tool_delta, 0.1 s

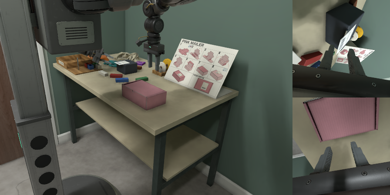R 50 331 1101, 4 100 4, -64 0 77, 44. L -241 425 1532, 91 40 11, 36 -89 28, 32. Base. Camera 521, 1 42 91, 100 -3 0

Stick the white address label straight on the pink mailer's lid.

R500500500 L501502512 B500500500
